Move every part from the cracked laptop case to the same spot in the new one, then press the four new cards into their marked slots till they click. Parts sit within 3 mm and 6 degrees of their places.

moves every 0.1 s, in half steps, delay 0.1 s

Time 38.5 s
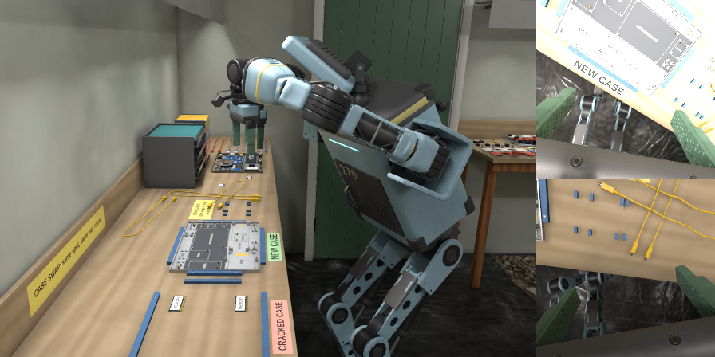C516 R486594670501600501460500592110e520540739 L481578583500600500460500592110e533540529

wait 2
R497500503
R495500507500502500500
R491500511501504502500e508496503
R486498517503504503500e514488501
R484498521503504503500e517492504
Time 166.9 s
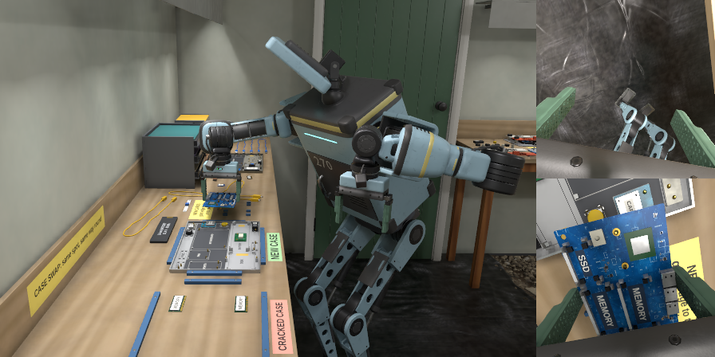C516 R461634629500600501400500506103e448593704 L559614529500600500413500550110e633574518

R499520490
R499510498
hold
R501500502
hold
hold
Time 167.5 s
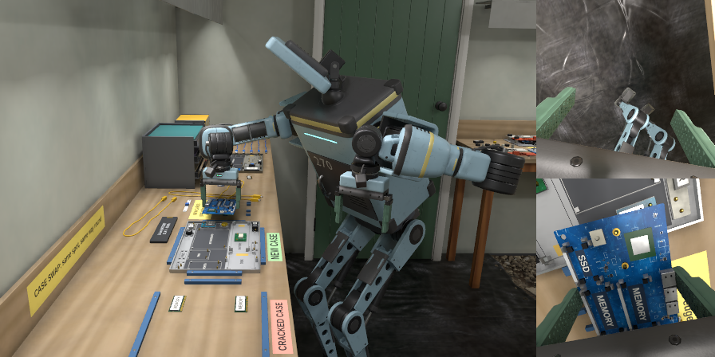C516 R461638626500600501400500506103e448595701 L559614529500600500413500550110e633574518

hold
B502502501
B508508504
B516516509
B523523513
B529528516
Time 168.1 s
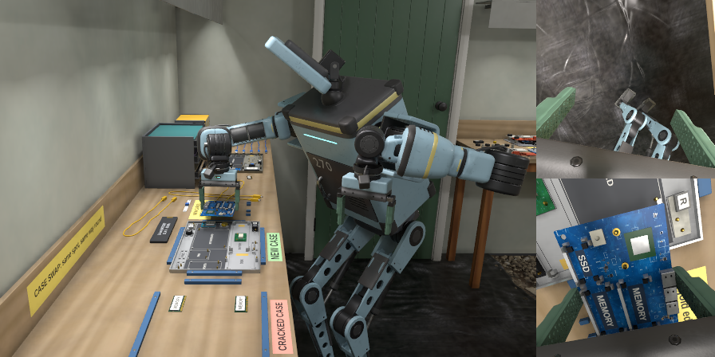C516 R460638618500600500400500504103e446595695 L560614523500600500412500548110e634574514

B531530517
B530530517
R500500500 B526526515
B520520512
B513513507
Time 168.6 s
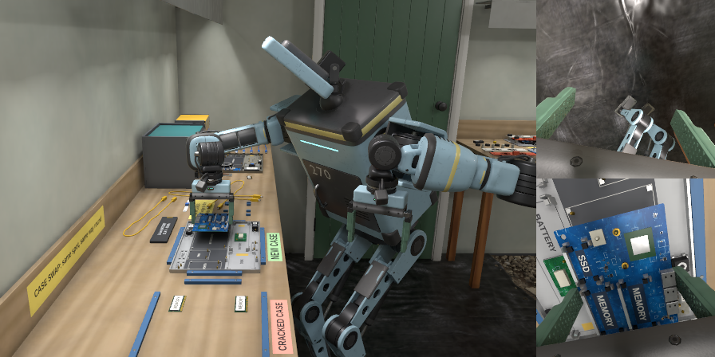C516 R458638589500600501400500498103e439595665 L563614500500600500409500542110e638574497

hold
hold
hold
hold
hold
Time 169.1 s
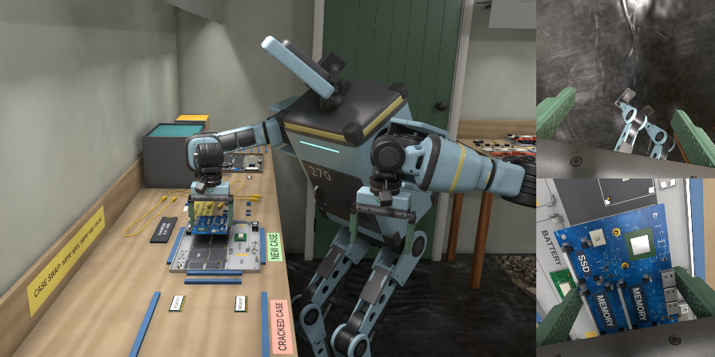C516 R457638586500600501400500497103e438595659 L564614498500600500409500542110e639574493

hold
hold
R500502500
R500514500
R498528501
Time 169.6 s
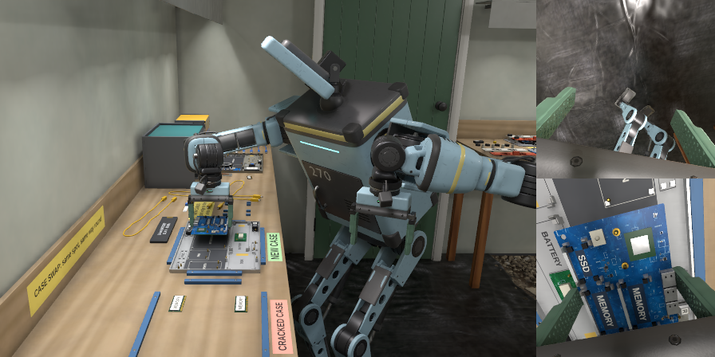C516 R457639585500600501400500497103e438595659 L564614497500600500409500542110e639574493

R497532503
R498530501
R501524502
R500518500
R500516500
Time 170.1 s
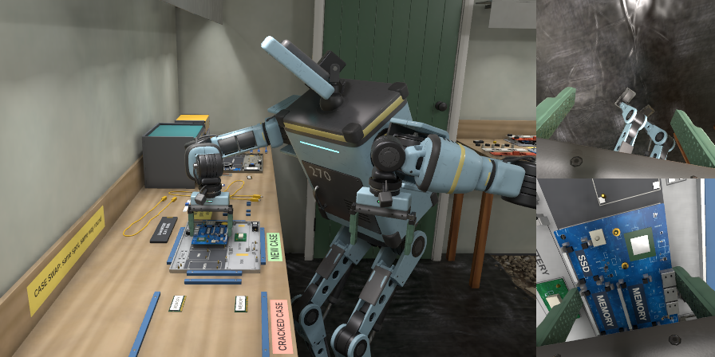C516 R457646586500600501400500497103e439599660 L564614497500600500409500542110e639574493

R500514500
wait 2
R500500500
hold
R500500500500500500510
hold
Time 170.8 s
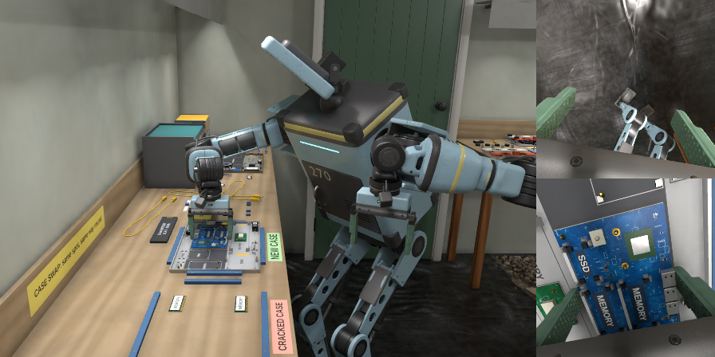C516 R457649586500600501400500497103e440600660 L564614497500600500409500542110e639574493

hold
hold
hold
R500490500
R498476501
R494458502
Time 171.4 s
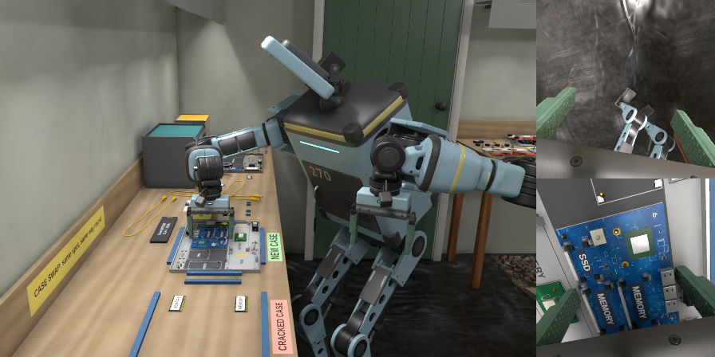C516 R457647586500600501400500497110e439600660 L564614497500600500409500542110e639574493

R485450507
R452458520
R421474533499500498460
R402486542500500500460
R402492542500498500460e498478547
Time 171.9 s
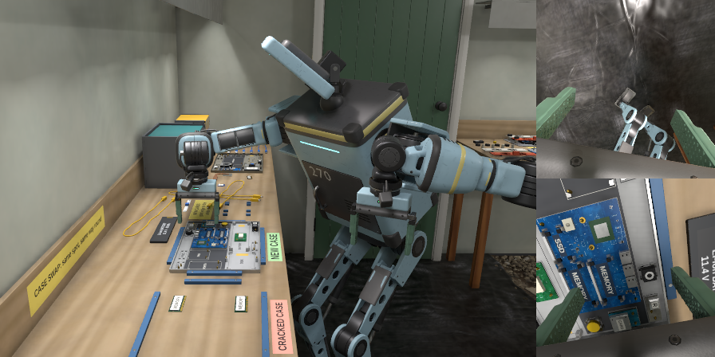C516 R444637591501600500400501497093e438595665 L564614497500600500409500542110e639574493

R403496541498498501473
R407502539
R424514534
R444522524
R469526513
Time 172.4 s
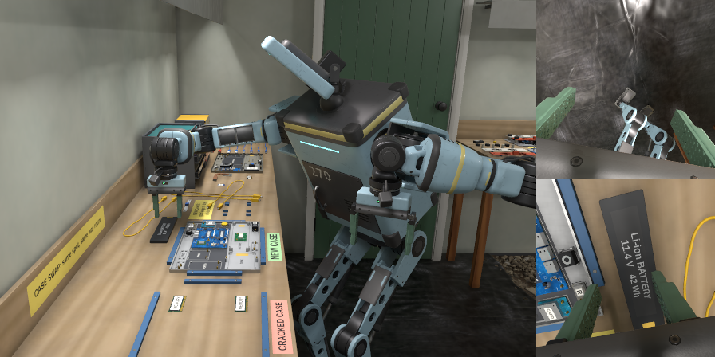C516 R420638601501600500400501496059e438591675 L564614497500600500409500542110e639574493

R490522503
R498512501
hold
hold
hold
R502512499
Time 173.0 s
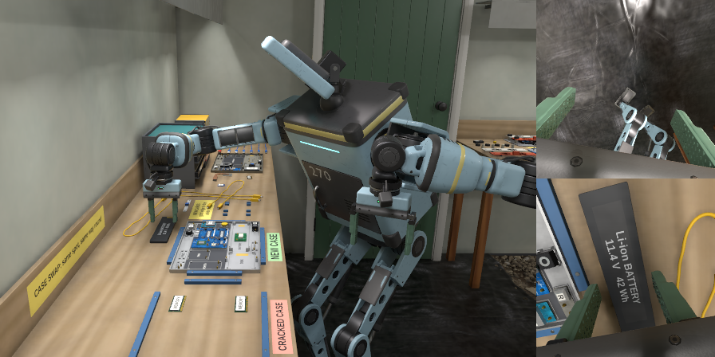C516 R418642602500600500400500496059e438593676 L564614497500600500409500542110e639574493

R502524499
R502526499
R502522499
R500518500501500502500
R500514500
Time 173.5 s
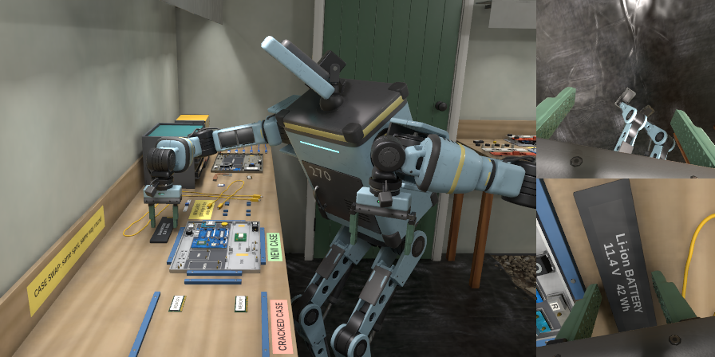C516 R418647602500600500400500496059e439595676 L564614497500600500409500542110e639574493

R500508500
R500504500
hold
R500500500500500500489
hold
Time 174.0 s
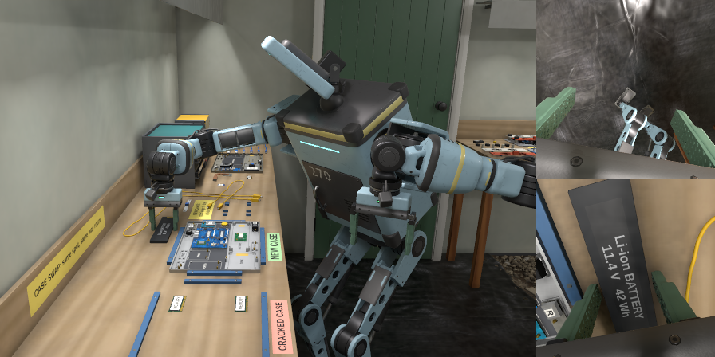C516 R418649602500600500400500496059e439596676 L564614497500600500409500542110e639574493

hold
hold
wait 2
R500488500
R500474500
R502456499
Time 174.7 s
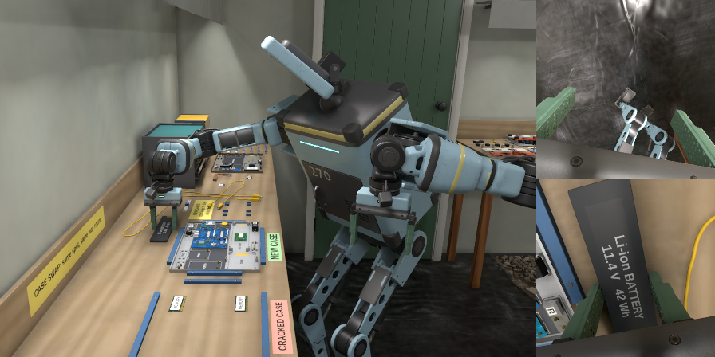C516 R418647602500600500400500496052e439595676 L563614497500600500409500542110e639574493

R510446497e494474500
R540448492
R574462485
R594474480500500497500
R602480478
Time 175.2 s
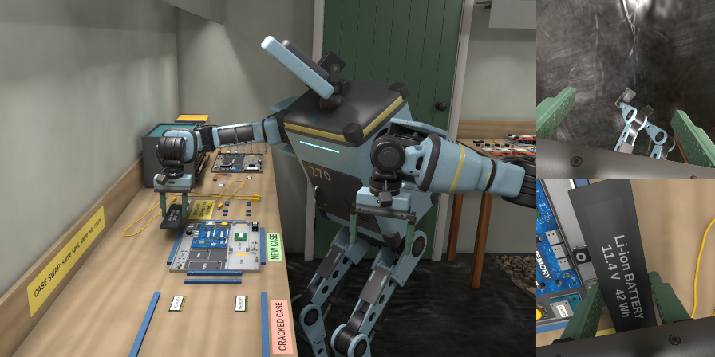C516 R429636600499600500400499496052e438591676 L564614497500600500409500542110e639574493

R602486478
R604490480
R604496480e499506459
R604500477e498502452
R602500478e497488447
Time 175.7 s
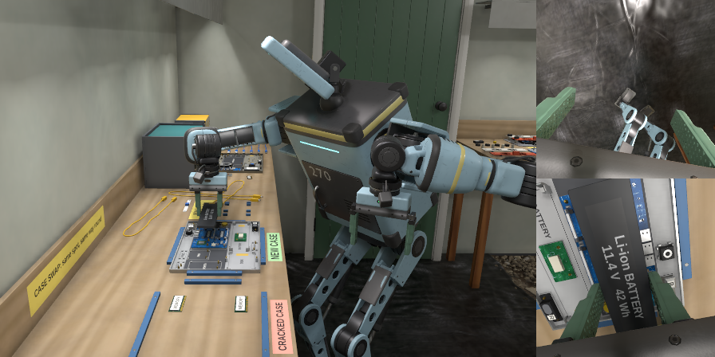C516 R458633594500600501400500496052e438593668 L564614497500600500409500542110e639574493

R597504481e500488445
R578512483
R558522488
R532524494
R510520499
